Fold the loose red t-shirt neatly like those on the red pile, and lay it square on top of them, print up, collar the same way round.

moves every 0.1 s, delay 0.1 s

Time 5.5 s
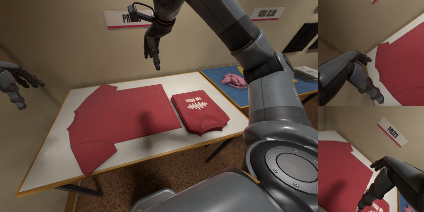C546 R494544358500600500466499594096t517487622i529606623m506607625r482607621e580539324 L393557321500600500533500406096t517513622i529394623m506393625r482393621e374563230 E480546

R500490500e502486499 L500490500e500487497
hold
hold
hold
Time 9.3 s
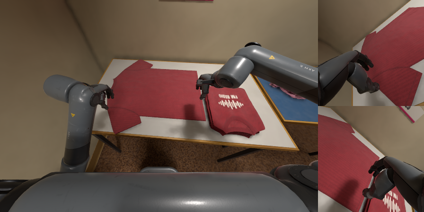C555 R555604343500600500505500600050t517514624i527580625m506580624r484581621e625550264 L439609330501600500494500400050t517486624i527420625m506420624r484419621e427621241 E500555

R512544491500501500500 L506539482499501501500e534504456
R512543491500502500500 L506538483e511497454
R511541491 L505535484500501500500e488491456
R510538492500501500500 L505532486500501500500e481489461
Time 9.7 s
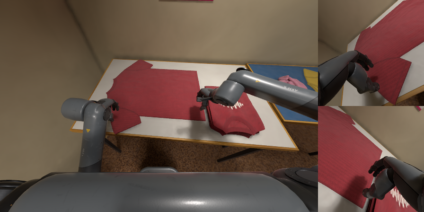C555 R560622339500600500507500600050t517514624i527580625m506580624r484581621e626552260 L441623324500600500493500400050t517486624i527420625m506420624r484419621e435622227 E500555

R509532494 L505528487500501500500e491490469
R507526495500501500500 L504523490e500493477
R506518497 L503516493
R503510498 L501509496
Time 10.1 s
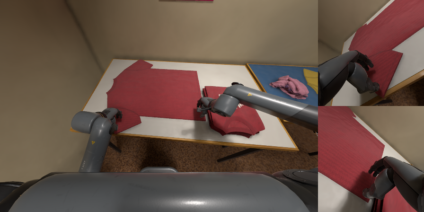C555 R563635337500600500508500600050t517514624i527580625m506580624r484581621e626557257 L443635318500600500492500400050t517486624i527420625m506420624r484419621e431617211 E500555

R501504499
L500501500500501500500
L500500500
L500500500500500500500
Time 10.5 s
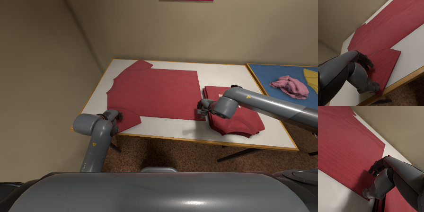C555 R564637336500600500508500600050t517514624i527580625m506580624r484581621e626557257 L444636318500600500491500400050t517486624i527420625m506420624r484419621e431617211 E500555

hold
R499501501 L499501500
R499502501 L499503501
R499504501 L499504501
R499505502 L498505501
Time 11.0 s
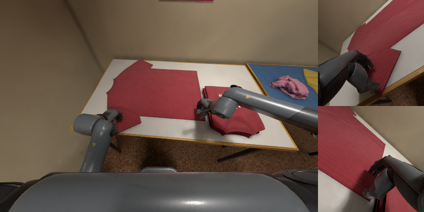C555 R564637337500600500508500600050t517514624i527580625m506580624r484581621e626558258 L443637318500600500492500400050t517486624i527420625m506420624r484419621e431617210 E500555

R500506502 L498505501
R500505501 L499506501
R499505500 L499506500
R499505500 L499505500
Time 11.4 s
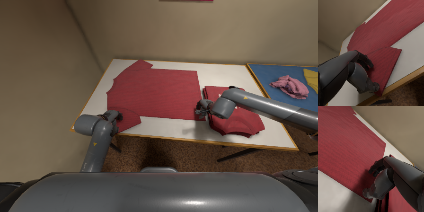C555 R563640337500600500508500600050t517514624i527580625m506580624r484581621e626560258 L443640319500600500492500400050t517486624i527420625m506420624r484419621e431616210 E500555

R500505500 L500505500
R500506500 L500506500
R500506500 L500506500
R500505500501500500500 L500505500
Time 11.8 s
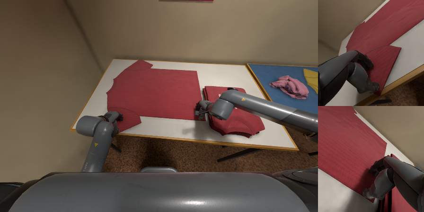C555 R563642337500600500508500600050t517514624i527580625m506580624r484581621e625562258 L443642319500600500492500400050t517486624i527420625m506420624r484419621e431616209 E500555

R500505500 L500505500
R500504500 L500505500
R500500500 L500500500
hold
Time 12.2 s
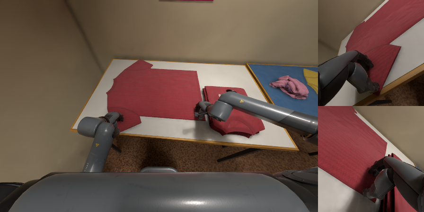C555 R563644338500600501508499600050t517514624i527580625m506580624r484581621e625563259 L442643319500600500492500400050t517486624i527420625m506420624r484419621e432616209 E500555

hold
Ri500499500 Li500501500
hold
Rm500500501
hold
L500501500m500500501
R500502500 L500502500
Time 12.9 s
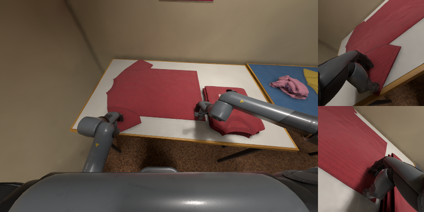C555 R563643338500600501508499600050t517514624i527580625m506580625r484581621e625563258 L443643319500600500492500400050t517486624i527420625m506420625r484419621e432616209 E500555

L500503500
R500503500
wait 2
R500503500m500501500 L500504500
Li500500501
Ri500501501 Lm500499500
hold
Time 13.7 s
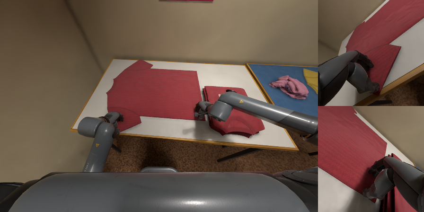C555 R563644338500600501508499600050t517514624i527579625m506580624r484581621e625563259 L443643319500600501492501400049t517486624i526421625m506420625r484419621e432616209 E500555

hold
Rt499500500i500501500 Lt499500499
R500504500
L500504500500500500500i500499499
R500503500500500500500t500500499
Rm500501500 L500503500500500500500
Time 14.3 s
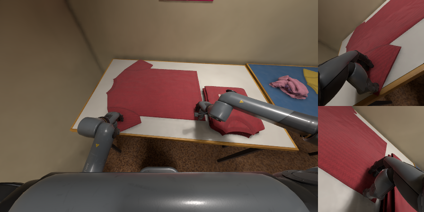C555 R563644338500600501508499600050t516514624i526579625m506580624r484581621e625563259 L443643319500600502492502400049t516486623i526421625m506420625r484419621e432616209 E500555

R500503500500500500500i500501499 Lt501500501i500499500
R500504500501500500500 L500503500501500500500
hold
Ri500501500
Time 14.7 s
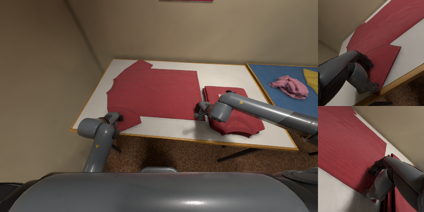C555 R563644338500600503508497600051t516513623i527580624m506580624r484581621e625563258 L443643319500600503492503400050t517487623i527420624m506420624r484419621e432615208 E500555

Rt501500501 L500504500
Ri500500501 Li500501500
hold
Rt501500501
Ri500499500m500500501 Lt501501500
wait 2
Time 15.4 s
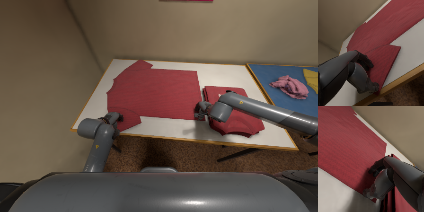C555 R563644338500600503508497600050t516513624i527580625m506580625r484581621e625563258 L443643319500600503492503400049t517486624i527420624m506420625r484419621e432615208 E500555

Rt502500500 Lm500501500
Lt501501501
hold
Rm500501500
Lt501502500
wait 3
Ri500500499 Lm500499500
Rt502500500
Rm500500499
Lt501502500
Ri500500501
hold
Rt501505500i500495500m500496500r500495500 Lt501496500i500505500m500505500r500505500
R500503501t500505500m500496501 L500504502t500495500
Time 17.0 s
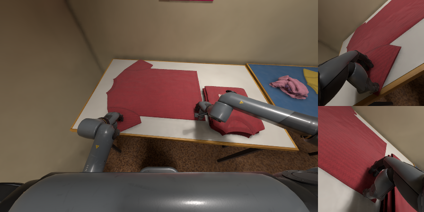C555 R563644338500600503508497600050t517513623i527580625m506580624r484581621e625563258 L443643319500600503492503400050t517486624i527420624m506420625r484420621e432615208 E500555

R500503503i500495500m500496501r500495500 L500504503499500500500i500505500m500505500r500505500
R501504504t500504500i500496500m500496500r500495500 L500504503i500505500m500505500r500505500
R501504504499500499500t500504500i500496500m500495500r500495500 L500503504t500496500i500505500m500505500r500505500
R501504504i500495500m500495500r500495500 L500503504t500495500i500504500m500505500r500505500
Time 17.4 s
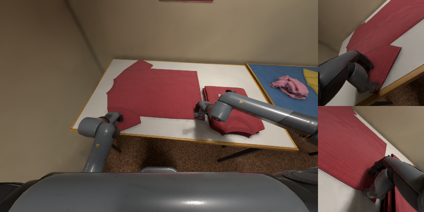C555 R563644339500600502508498600042t516516623i526574625m506574624r485574621e625564259 L443643320500600502492502400041t516484624i526427625m506426625r485426621e432616210 E500555

R501503503t500505500m500495500r500495500 L500504503i500505500m500505500r500505500
R501503503i500496500m500495500r500495500 L500504503t501495500i500504500m500505500r500505500
R501503503t500505500i500496500m500495500r500495500 L500503503t501495500i500504500m500505500r500505500
R501504503t500505500i500496500m500496500r500495500 L500504503t501495500i500505500m500505500r500505500
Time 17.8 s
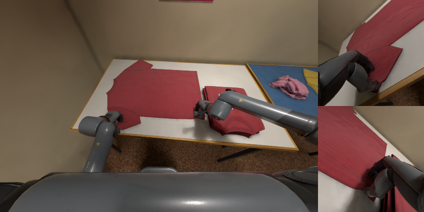C555 R563644340501600502508498600032t516520624i525569624m506568624r486567621e625564260 L443643321500600502492502400032t516480624i525432625m506432625r486433621e432617211 E500555

R501504503t501505500i500496500m500495500r500495500 L500504503t500494500i500505500m500505500r500505500
R501504503t501505500i500496500m500496500r500494500 L500504503i500505500m500505500r500505500
R501504503t501505500i500496500m500495500r500494500 L500503503t500494500i500505500m500505500r500505500
R500504503t500506500i500496500m500495500r501494500 L500503504t501494500i500505500m500505500r500505500
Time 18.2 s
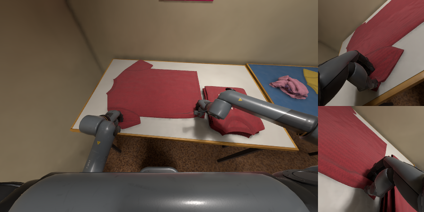C555 R563644342500600502508498600023t517524624i525564624m506563624r486561621e624565260 L443643322500600502492502400022t516476624i525437625m506438625r486439621e431617212 E500555

R501504503t500506500i500496500m500495500r501494500 L500504504t501494500i499505500m500506500r500505500
R501504503t500506500i500496500m500495500r501494500 L500504503t501494500i499505500m500506500r500506500
R501504503t500506500i500496500m500495500r501494500 L500504503t500494500i499505500m500506500r500506500
R501504503t500506500i500496500m500495500r501494499 L500503503t500493500i499506500m500506500r501506500
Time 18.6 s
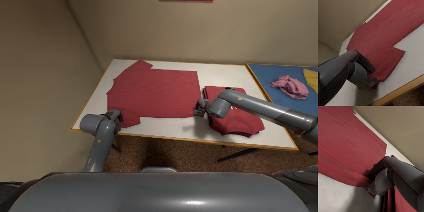C555 R563644343500600502508498600012t516530624i525559624m506557624r487553621e624565261 L443643324500600502492502400010t517470624i524443625m506444625r487445621e431618214 E500555

R501504503t501506500i500496500m500495500r500495499 L500504503t500493500i499506500m500506500r501506500
Rt501507500i500496500m500495500 Lt500493499i499507499m500506499
R501504500t501507499i500496500m500495500 Lt500492499
Rt500503499i500495500m500495499 L500504500t501492498
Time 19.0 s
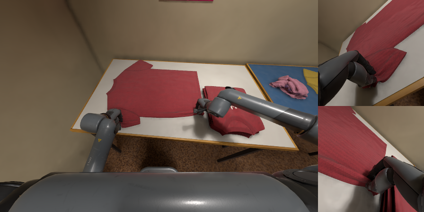C555 R563644344500600502508498600004t516534624i524555625m506553625r487548621e624565261 L443643324500600503492503400000t516465624i524448625m506450625r487452621e431618214 E500555

Ri499494499m500499499 Lt502479493i499511496m500506497
Rt500505499m500498499 Lt504468486i498519492m500510495
Rt502516495i500494497m500495498 Lt505464482i498521489m500512493
Rt503528489i499487494m500492496 Lt505464482
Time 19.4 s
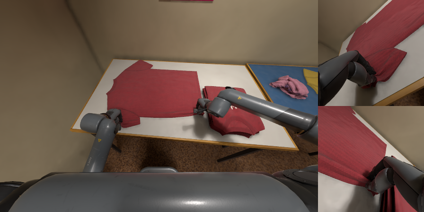C555 R564644344501600502508498600002t516534624i524551625m506551625r487548621e624565261 L443643324500600503492503400000t516464624i524450625m506451625r487452621e431618214 E500555

Rt505538482i499481490m500489494 Li498521490
Rt505536483 L500503500
hold
hold
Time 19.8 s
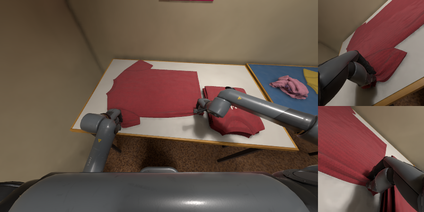C555 R564644343501600502508498600000t516536624i524552625m506551625r487548621e624565261 L443643324500600503492503400000t516463624i524449625m506450625r487452621e431618214 E500555

R501502500499501501500 L500501500
R501501500 L500497501499499500500
R501499500 L500492502498499500500
R501496500498500500500 L501486502498500500500
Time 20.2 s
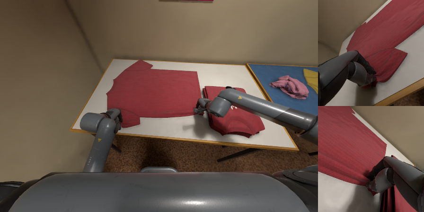C555 R564643343500600502509498600000t516536624i524552625m506551625r487548621e624565261 L443642324500600501492501400000t516463624i524449625m506450625r487452621e431618215 E500555

R500494501 L501481503498500500500
R500493502498500500500 L500478505498500500500
R500493502497500501500 L500478507498500500500
R501492504 L501478509498500500500
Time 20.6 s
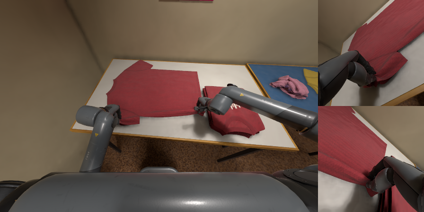C555 R564640344499600498509502600000t516536624i524552625m506551625r487548621e624563262 L443633326500600498492498400000t516463624i524449625m506450625r487452621e430620223 E500555

R501492504498500500500 L501478511497500500500
R500493504497500500500 L502479512497500500500
R500494505497500500500 L501480514497500500500
R500494505498500500500 L501480516497500500500
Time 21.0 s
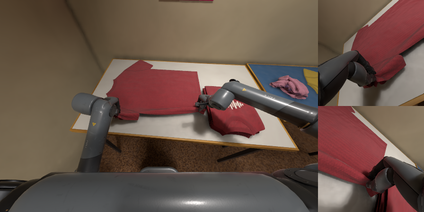C555 R564638345499600495509505599000t516536624i524552625m506551625r487548621e624562263 L444625330499600495492495400000t516463624i524449625m506450625r487452621e429621233 E500555

R501494505498500500500 L502481517
R501494506497500500500 L502483518498500500500
R501494507497500500500 L502483519497500500500
R501495507498500501500 L502484521497501500500
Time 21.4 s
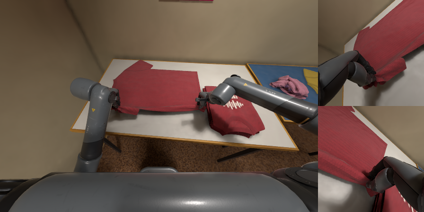C555 R564635348499600491509509599000t516536624i524552625m506551625r487548621e623562265 L444617338499600491492491401000t516463624i524449625m506450625r487452621e429621248 E500555

R500496507498500501500 L502487522498501500500
R500496507498500500500 L502489521498500500500
R500497506498500500500t506535483 L502491519
R501497505498500500500 L501492517499500500500
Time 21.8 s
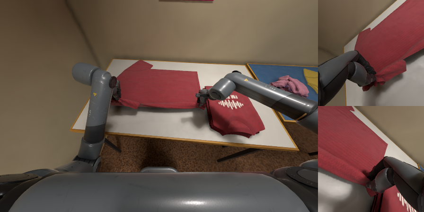C555 R564633350498599488509512599000t516536624i524552625m506551625r487548621e622563267 L445611347499599487492487401000t516463624i524449625m506450625r487452621e429618262 E500555

R501498503 L501495512499500500500
R500499502 L501497508
R500500501
hold
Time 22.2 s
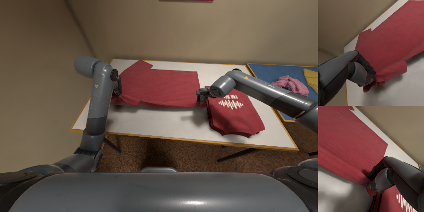C555 R565632352498599486509514599000t516536624i524552625m506551625r487548621e622563268 L445609352499599486492486401000t516463624i524449625m506450625r487452621e430615269 E500555

hold
L500500500
hold
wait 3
R500500501499500500500 L500499503499500500500
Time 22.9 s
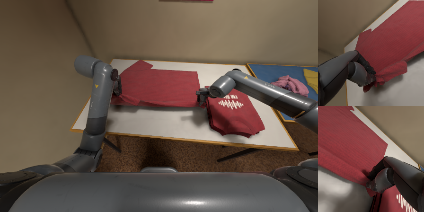C555 R565632352498599486509514599000t516536624i524552625m506551625r487548621e622563269 L445609352499599486492486401000t516463624i524449625m506450625r487452621e430615269 E500555

R500500502498500500500 L501499506
R500499503497500500500 L501499510499500500500
R500499504497500500500 L501499514498500500500
R500500505496500500500 L502498518498500500500
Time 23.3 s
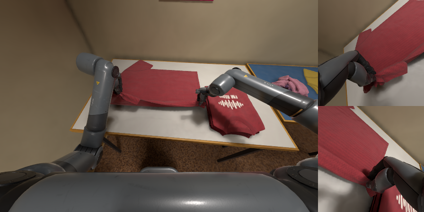C555 R565632353498598483509518598000t516536624i524552625m506551625r487548621e621564270 L446609356499599484492484402000t516463624i524449625m506450625r487452621e430613273 E500555

R500500506495500500500 L502499521498500500500
R501500507494500500500 L503499524498501500500
R501500508494500501500 L503500525498501500500
R500500508494500501500 L503500525498500500500
